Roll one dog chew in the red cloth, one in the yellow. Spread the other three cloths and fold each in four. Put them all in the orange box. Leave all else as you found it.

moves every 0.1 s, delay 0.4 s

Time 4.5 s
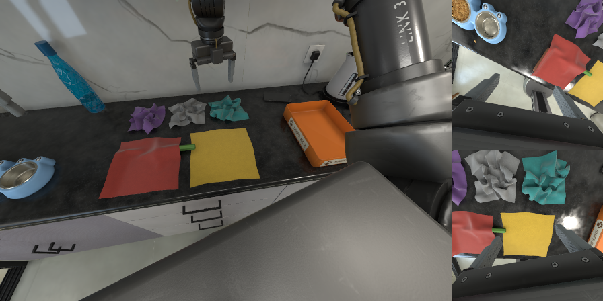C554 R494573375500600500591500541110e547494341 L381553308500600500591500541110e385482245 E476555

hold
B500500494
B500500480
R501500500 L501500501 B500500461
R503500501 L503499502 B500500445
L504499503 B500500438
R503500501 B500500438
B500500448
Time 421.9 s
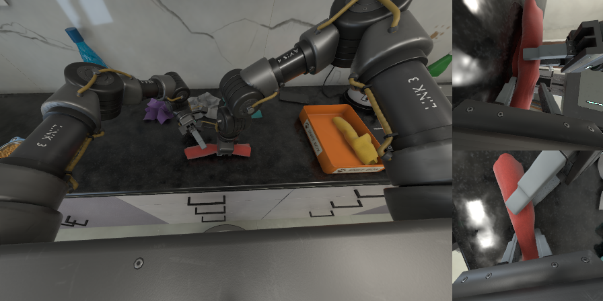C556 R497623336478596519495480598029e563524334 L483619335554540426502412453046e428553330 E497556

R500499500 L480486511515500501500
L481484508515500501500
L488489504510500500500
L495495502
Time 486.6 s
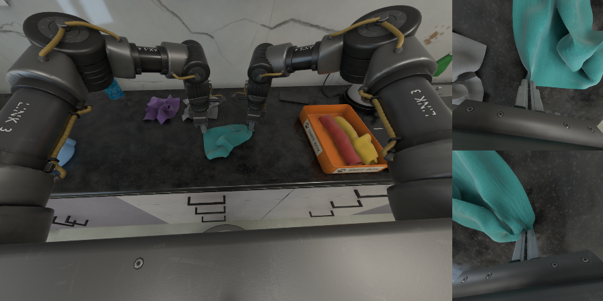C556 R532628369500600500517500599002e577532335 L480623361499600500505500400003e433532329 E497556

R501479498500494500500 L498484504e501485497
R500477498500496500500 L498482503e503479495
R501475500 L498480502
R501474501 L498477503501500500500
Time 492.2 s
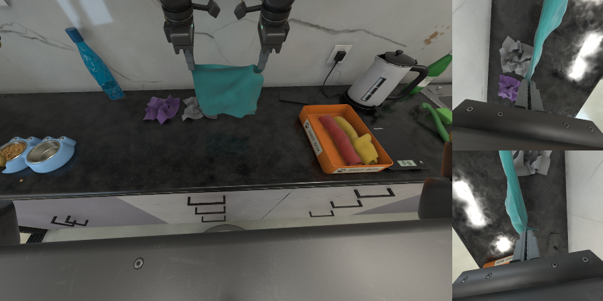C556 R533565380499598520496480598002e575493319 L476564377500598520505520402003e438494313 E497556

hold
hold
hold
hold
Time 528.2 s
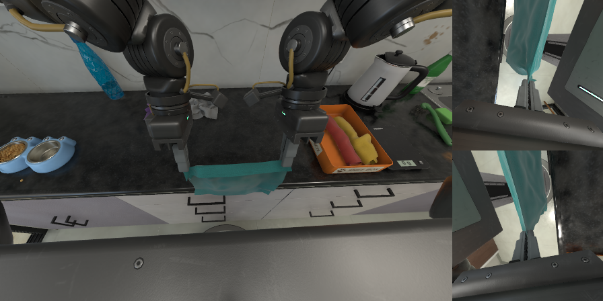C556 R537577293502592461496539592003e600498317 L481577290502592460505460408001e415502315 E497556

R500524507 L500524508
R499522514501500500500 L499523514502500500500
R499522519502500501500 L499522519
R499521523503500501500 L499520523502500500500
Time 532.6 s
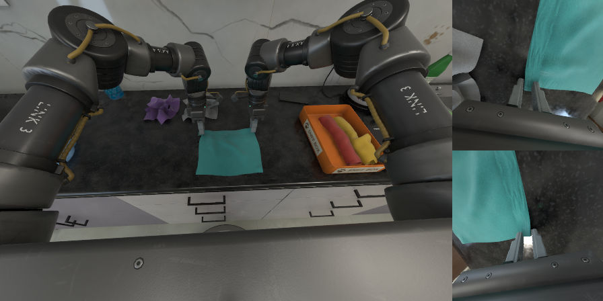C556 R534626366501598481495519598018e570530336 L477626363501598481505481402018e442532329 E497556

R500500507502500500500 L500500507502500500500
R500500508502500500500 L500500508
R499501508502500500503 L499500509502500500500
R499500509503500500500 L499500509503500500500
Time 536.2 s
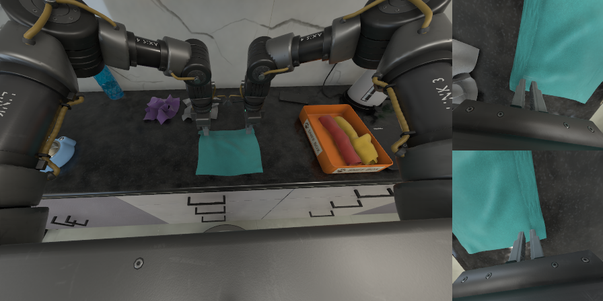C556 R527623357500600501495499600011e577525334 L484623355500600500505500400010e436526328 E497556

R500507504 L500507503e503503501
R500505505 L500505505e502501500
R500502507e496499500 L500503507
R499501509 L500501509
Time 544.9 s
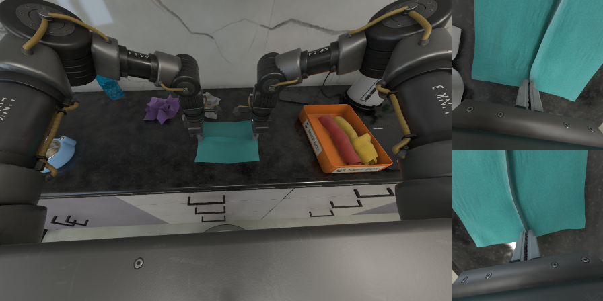C556 R535629355500600501495499600003e584529335 L476629354500600501505501400001e429529329 E497556

hold
hold
hold
hold
R500504501
hold
R500505501
hold
hold
hold
hold
R501504501
hold
R500505501
hold
hold
hold
hold
R501504501
hold
R500505501
hold
hold
hold
hold
R501504501
hold
hold
R500505501
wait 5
R501504501
hold
hold
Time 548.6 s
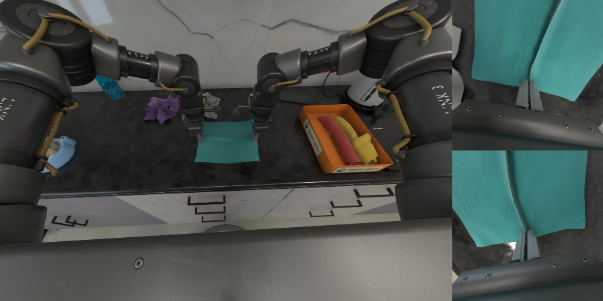C556 R535629355500600501495499600003e584529335 L476629354500600501505501400001e429530329 E497556

R500505501
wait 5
R501504501
hold
hold
R500498501499500500500 L500498499499500500500
R500491501498501500500 L500492499498500500500
R500484501 L500484498
R500479500498500500500 L500479497498500500500
R500477499 L501477495
R500478499498500500500 L501478496498500500500
R500481500 L500482497
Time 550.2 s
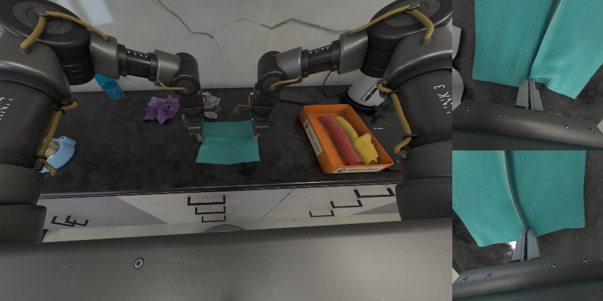C556 R535627355500600499495501600003e584527334 L476627353500600499505499400001e428527327 E497556

R500485501498500500500 L500485499498500500500
R500491500 L500492499
hold
hold
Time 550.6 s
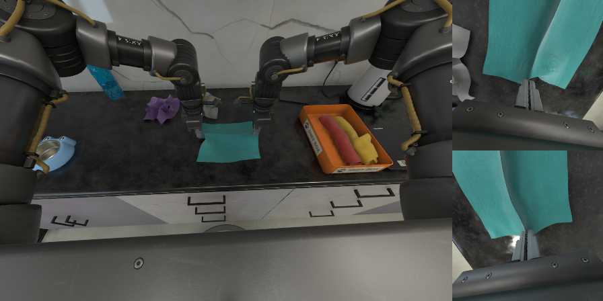C556 R535618355500600497495503600003e585522333 L476619352500600497505497400001e428522326 E497556

hold
hold
R500490496 L500489496
R500479491499500500500 L500478491499499500500
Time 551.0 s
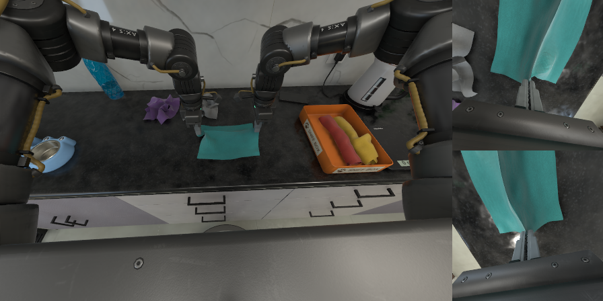C556 R535615355500600496495504600003e585521332 L476616352500600495505495400001e428521326 E497556

R500469487498500500500e503478491 L501469487498499500500e496477492
R500467484497500500500e503476490 L501467484497500500500e497476491
R500471483496500500500 L501470483497500500500e497479491
R501476482496500500500 L501476482496500500500
R501483479495500499500 L501483479495500500500
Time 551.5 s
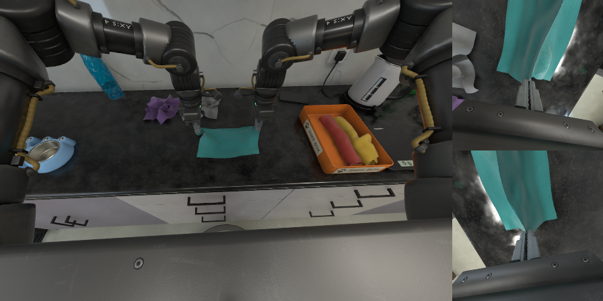C556 R535609352500600494495506600003e586516330 L476609349500600494506494400001e426516324 E497556

R501488475495500499500 L501488475495500500500
R502493469494500499500 L502492470495500499500
R502494466494500500500 L502494466494500499500
R502494463494500500500 L502495462493500500500
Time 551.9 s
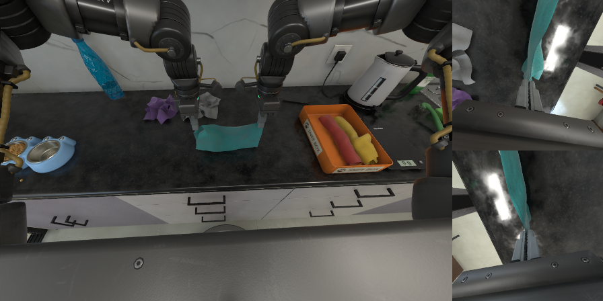C556 R535599345500599490495510599003e588509327 L477599342500599489506489401001e425509321 E497556

R502495461494500500500 L502495461493500500500e493497497
R502497461493500500500 L502497462494500500500
R501498461493500500500e507499498 L502498461494500499500
R502500460493500500500e506500498 L502500459493500499500
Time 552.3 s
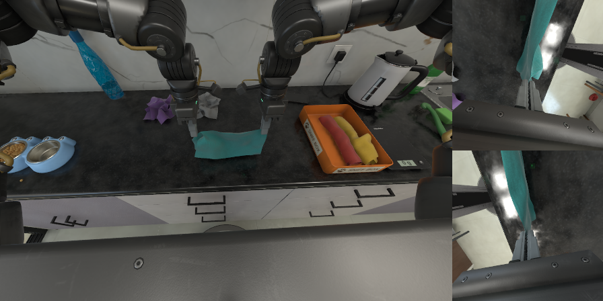C556 R536596332501598482495518598003e592509326 L478596329501598482506482402001e421509320 E497556

R502500459493500499500 L502500459493500500500
R502502457493499500500 L502502458492500500500
R502502458493500500500 L503502458493500500500
R502503463493500500500 L502503462493500499500
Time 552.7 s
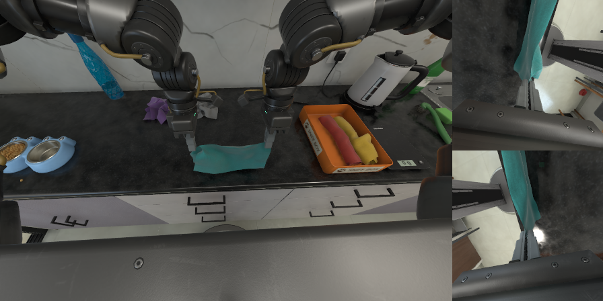C556 R536595317501597474496526596003e595508325 L479595314502597474506474404001e418509319 E497556

R501504470494500500500 L501503470494501499500
R501505478495500500500 L501505478
R500507484 L501507485497500500500
R500508489497500500500 L501509488497500500500
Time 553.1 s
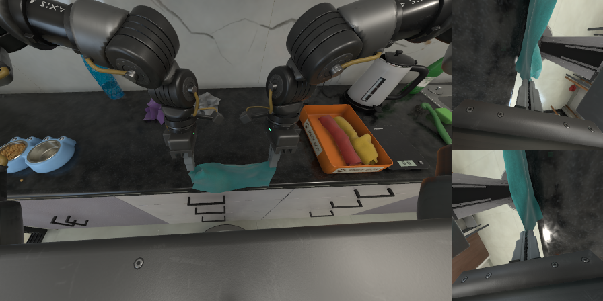C556 R537596301502594466495534594003e596511325 L479596298502594466506466406001e417512321 E497556

R501510491 L501510491497500500500e502507503
R501509493498500500500 L500509493498500500500
R500508494 L500508495
R500504497499500500500 L500504496499500500500
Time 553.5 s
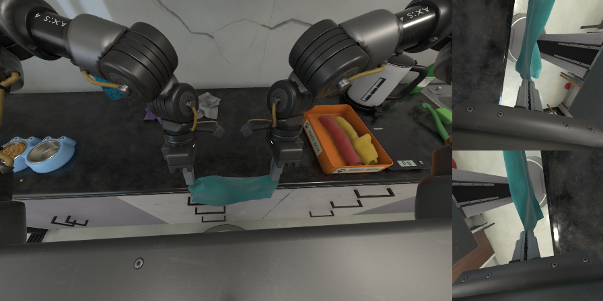C556 R537599294502592461495539592003e596514327 L480599291502592462505461408001e417516322 E497556

L500502498
R500500500
hold
hold
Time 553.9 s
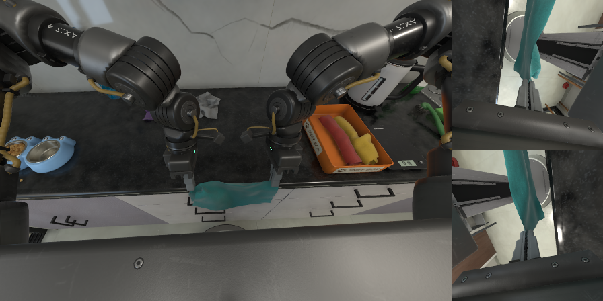C556 R538601292502591460495540591003e596517328 L480601289502592460505460409001e418518323 E497556

hold
hold
hold
hold
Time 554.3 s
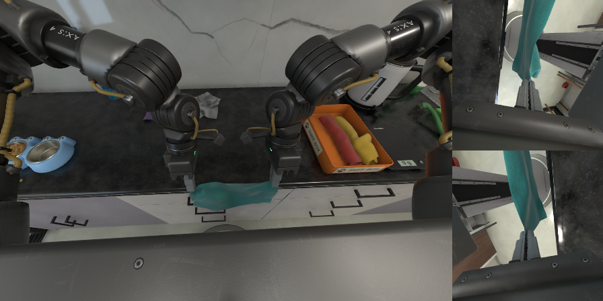C556 R538601292502591459495541591003e596517328 L480601288502591460505459409001e418518323 E497556

hold
hold
hold
hold
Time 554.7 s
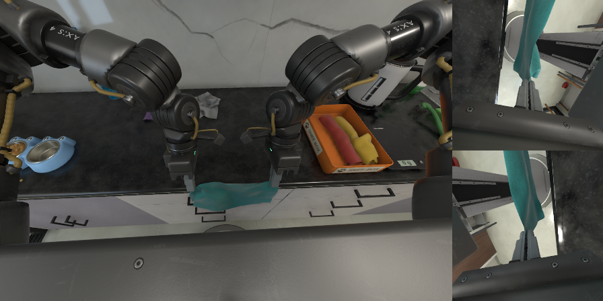C556 R538601292502591459495541591003e596517328 L480601289502591460505460409001e418518323 E497556

hold
hold
hold
hold
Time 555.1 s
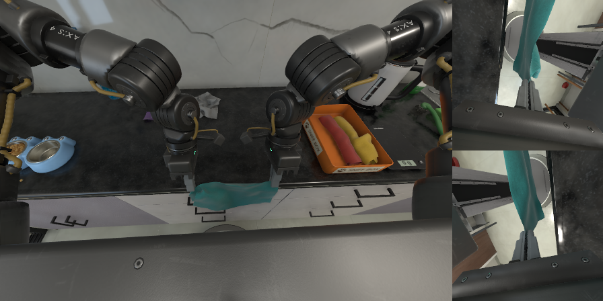C556 R538601292502591459495541591003e596517328 L480601289502591460505460409001e418518323 E497556

hold
hold
hold
hold
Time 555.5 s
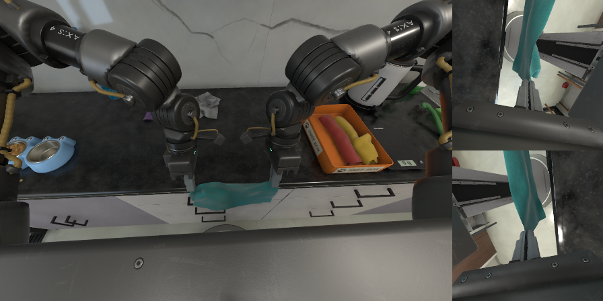C556 R538601292502591459495541591003e596517328 L480601289502591460505460409001e418518323 E497556

R500501500 L500501500
R500507500 L500506500
R500514500e495507504 L500513501
R500519500 L500519501
R500521501 L499522501
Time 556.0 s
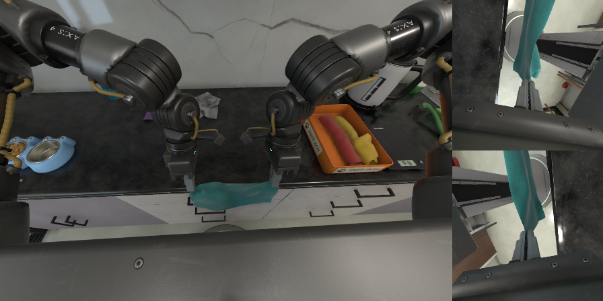C556 R538602292502591459495541591003e596517328 L480602289502591460505460409001e418518323 E497556

R500522501 L499522501
R500522502 L500522502
R500521508501500500500 L500521509
R500521516502500500500 L499521516502500500500
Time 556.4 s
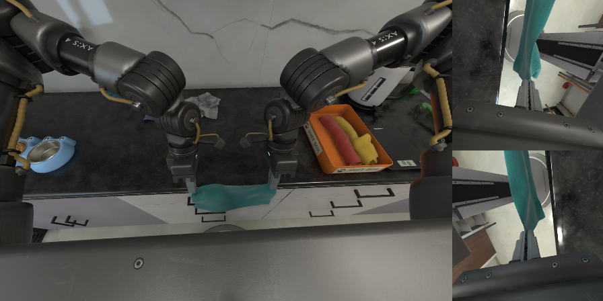C556 R538608292502591459495541591003e594522330 L480608289502591459505459409001e420523325 E497556

R499519526503500500500 L498518526503500500500
R499516532503500500500 L498516531503500500500
R498511534504500500500 L498512534503500500500
R499508533 L499508532503500500500
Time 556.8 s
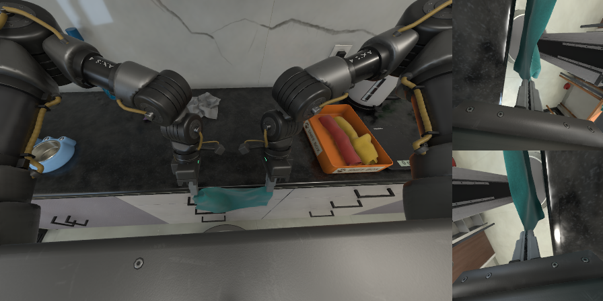C556 R538617295502592460495540592003e593529332 L480617292502592460505460409001e420530327 E497556

R498506531504500500500 L499506532504500500500e503495500
R498505531504500500500 L499504532504500500500
R498504533504500500500e495495501 L498504533504500500500
R499504534504500500500e493494500 L498503533504500500500
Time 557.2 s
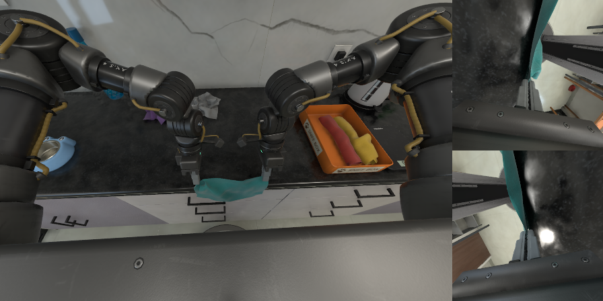C556 R537622307502593464495536593003e592531333 L479622304502593463505463407001e420532327 E497556

R498503534504500500500 L498504533504500500500
R498503533504500500500 L498503533503500500500
R498502533 L499503534503500500500
R499503533502500500500 L498503534
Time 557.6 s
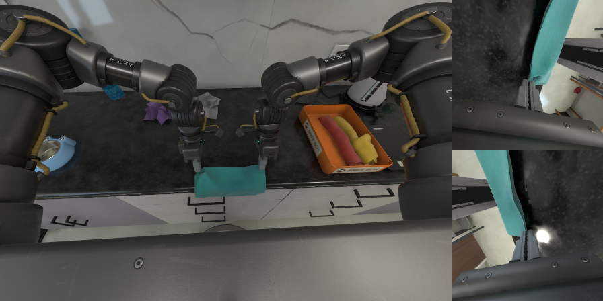C556 R536624320502595468495532595003e590530333 L478624317502595468505468405001e422531327 E497556

R499503535502500500500 L498503534503500501500
R498503535503500500500 L498503535
R498502534503500500500 L499502534502500500500
R499502533 L499502533502500500500e514497501
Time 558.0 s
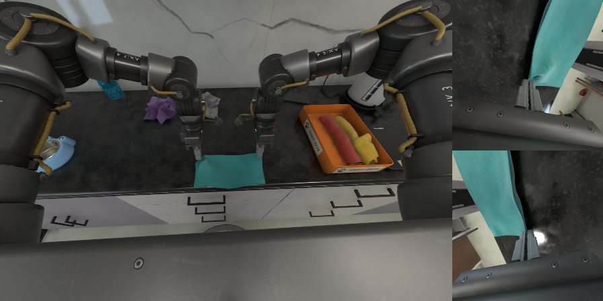C556 R536625333502596471495529596003e587530334 L478624330502596471505471404001e425530328 E497556

R499502530502500500500 L498502529503500500500
R499502526502500500500 L499502526
R498502522503500500500 L499502522502500500500
R498501519 L499502520502500500500
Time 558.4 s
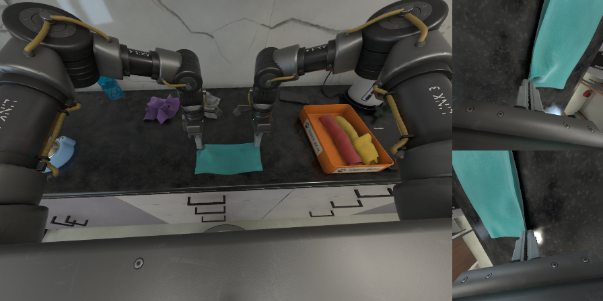C556 R535626347502597474495526596003e581530335 L477625344502596473505473404001e430531328 E497556

R499501516503500500500 L499501517503500500500
R500501515 L499501515
R500501513502500500500 L499501512502500500500
R499501510502500500500 L500501510502500500500
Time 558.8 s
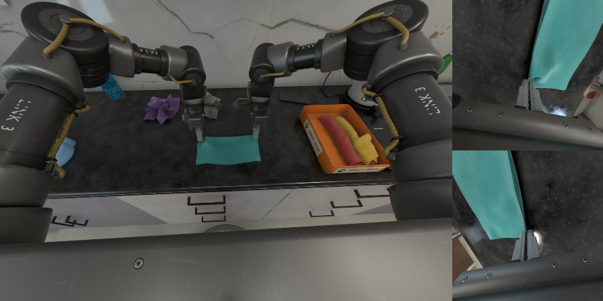C556 R535626356502597476495524597003e576531336 L476626353502597476505476403001e435531329 E497556

R499501505
L500500502
hold
hold
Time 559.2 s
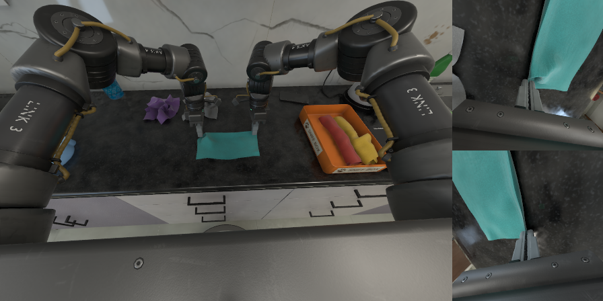C556 R535627361502598479495521598003e574532336 L476627358502598479505479402001e438532329 E497556

R500500501500500501505 L500500500500500501510
R500500501500500501511 L500500500500500501512
R500500501 L500500501
R500500501500500500506 L500500501500501500517
L499500501
R500499502500500500505 L500500502500500500504
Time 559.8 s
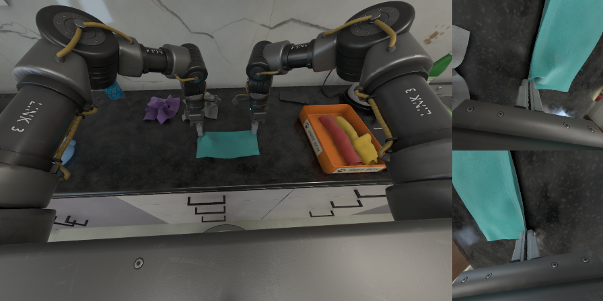C556 R534627362501598480495520598007e574532336 L476627359501598479505479402001e439532329 E497556

R500498506 L500499505
R500497510501500500504 L500498509501500500504
R500496511502500500500 L499496511503500500500
R499494510503500500506e498491498 L499493510504500500506
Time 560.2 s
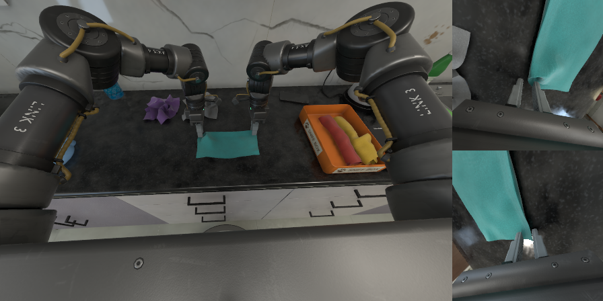C556 R534627362501598479495521598025e574532336 L476627359501598479504479402024e439532329 E497556

R499487506505500500500e503486497 L500487506504500500500
R499479502505500500505 L500480502505500500505
R500475499505500501500 L500475499505500501500
R501476498505500501500 L500475498505500501500
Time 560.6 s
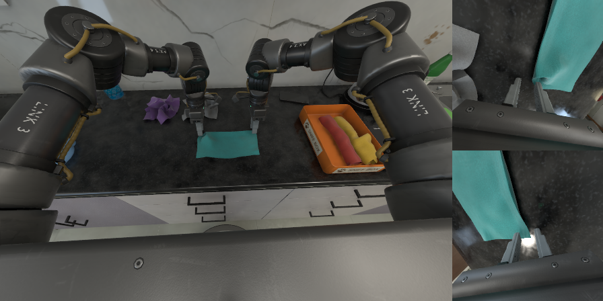C556 R534626366501598481495519598034e572531336 L476626363501598481505481402034e440532329 E497556

R501484499 L500483499503500500500
hold
R499499500
hold
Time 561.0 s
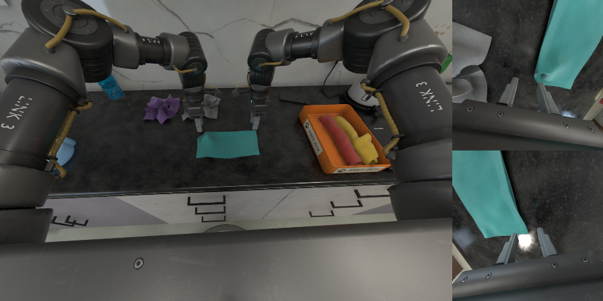C556 R534618367500599487495513599040e576524334 L476618364500599488505488401039e437525328 E497556

hold
R500500499499496502500 L501500494502497499500
R499499499499492503500 L502500489504493498500
R497499499498488505500 L502499484505491497500
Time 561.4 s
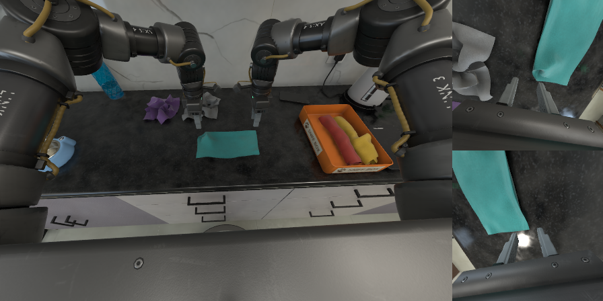C556 R534615366500599489495511599040e577523334 L476615363500599490505490401039e436524327 E497556

R496498499498486506500 L502499483505490496500
R497499499498485507500 L502499481505488495500e471498496
R497499499499484508500 L502499480506487494500
R496499499499484508500 L503498479506487494500
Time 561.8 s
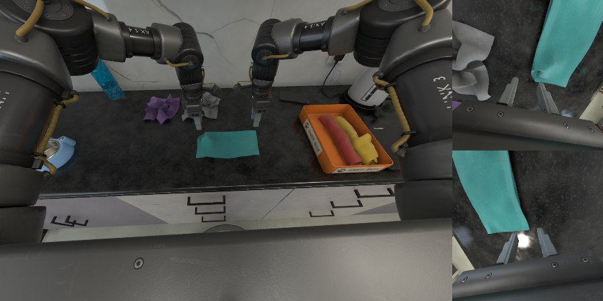C556 R534615366498599488488511599040e577523334 L476616361502600493510493401039e430523327 E497556

R496499498499483508500 L503499479505487494500
R496498499499482508500 L503499479505487495500
R496499499499482507500 L503500480504487495500
R495499499499482506500 L504500482504486496500
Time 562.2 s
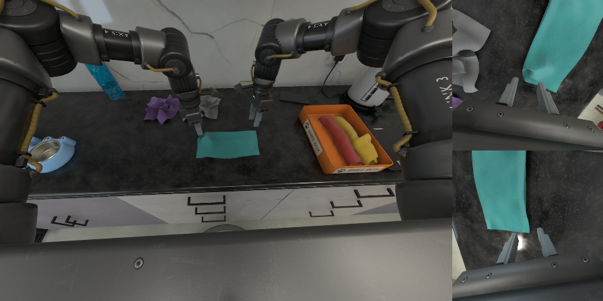C556 R532615366491598485467511594040e579523334 L477616354509600502526499403039e419524325 E497556

R493499498500482506500 L505500483503486496500
R492500498500482505500 L506500485503486497500
R491501497500482504500 L509501486503486498500
R487502497499481503500 L514502486503485498500
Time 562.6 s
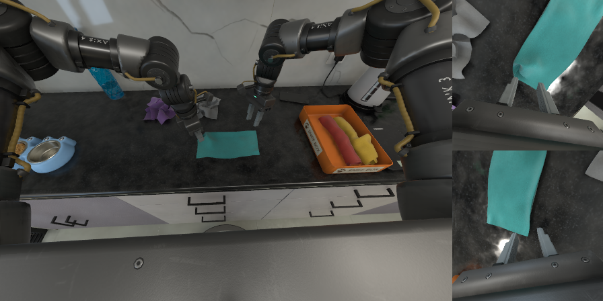C556 R531615366486597481445508583040e579523334 L478615346515598511543503410039e412525324 E497556

R485502497499480503500 L518503486503484497500
R482504496499479503500 L521504487502484496500e525499505
R481504495499479503500 L522504488502484496500
R480505495499480503500 L523505490502485497500
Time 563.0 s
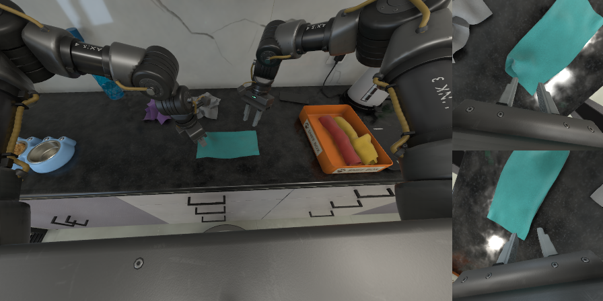C556 R528615365485596476425504566040e575523334 L481616340516597518560505420039e415526324 E497556

R481505496500481502500 L523505491501486497500
R482506495500482502500e474508500 L522506494500487497500
R482506495500483502500e476510500 L520505496500489497500
R482507495501485501500 L518506499500491498500
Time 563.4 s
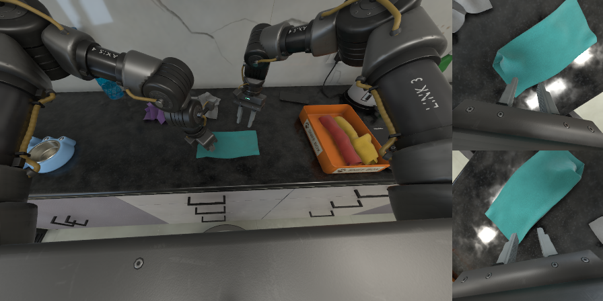C556 R521616363488595471410502543040e564523334 L489617335516595525576504435039e425525327 E497556

R483508495502485500500 L518507501499493498500e513527506
R483509494502486500500 L517508502498494499500e508545508
R484509494501487499500e478510497 L514509503498495500500e508551507
R485509495501489499500e480512498 L512509503499496501500e512538503
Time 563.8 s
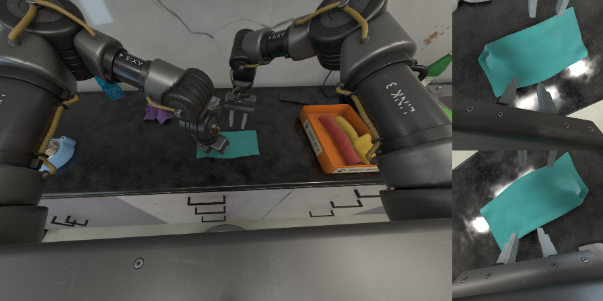C556 R513619361493595469402499520040e554526334 L498619333515595528585502448039e435527328 E497556

R489507496501491499500e483511498 L510507502499497501500e512526500
R494504498e490504498 L507503500499498501500e508514500
R498502498 L502501500
hold
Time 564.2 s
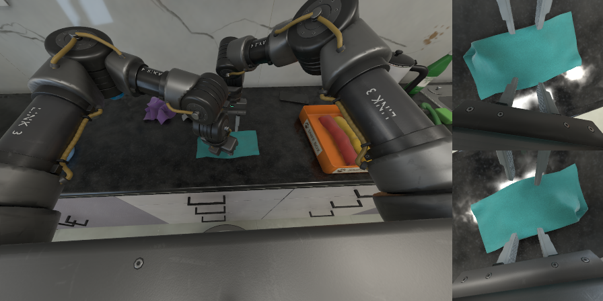C556 R507622359499595470400500501040e545529333 L504622334514595527589500455039e439544330 E497556

R500499500500500500500
L500500500
R500500499 L500501500
R500502497 L500502502e500495500
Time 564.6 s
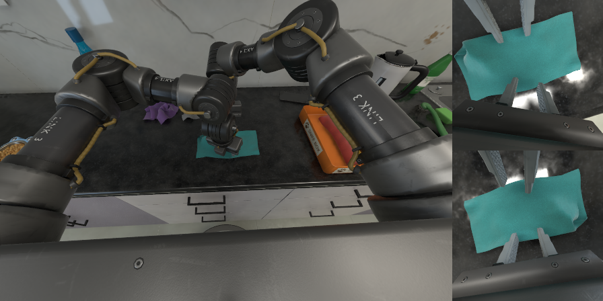C556 R505623358502596471400500495040e542530332 L506623334512596526590500457039e441547331 E497556

R500503495 L500503503e499493500
R501504495500499500500 L500503504501499499500e499493500
R501505496 L500505502e499496500
R500504499 L500504502e500494500
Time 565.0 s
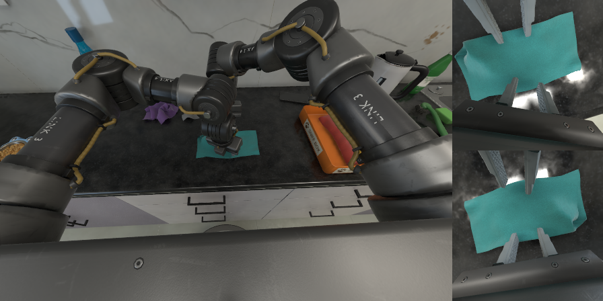C556 R505624358502596471400500495040e543530332 L506624335512596526590500457039e441547331 E497556

R500504500 L500505501e502493499
R500504502 L500504501e503492499
R500504503 L500503500e503492499
R500501504 L500501501e501493500
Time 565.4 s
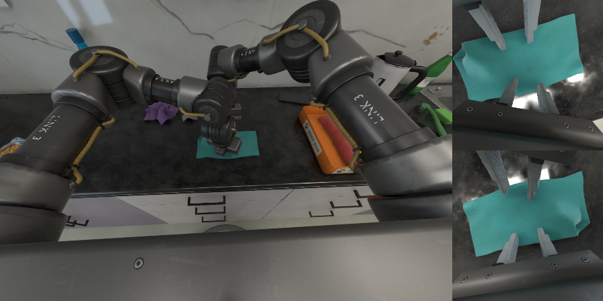C556 R505627357502596471400500494040e543532333 L506627336513595527591500458039e441546330 E497556

R499503502 L500503499e501495500
R499502502 Le503492499
R500502502 L500502500
hold
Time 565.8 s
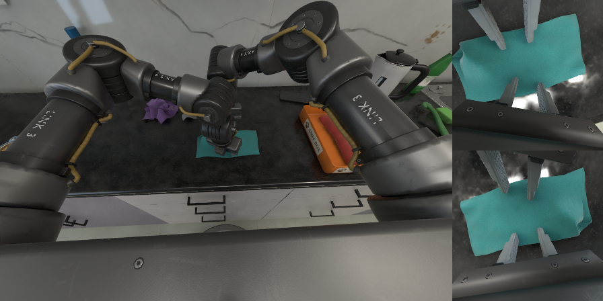C556 R505627357502596471400500494040e542532332 L506627336513595527591500458039e442541330 E497556

hold
hold
hold
R500502499 L500501500
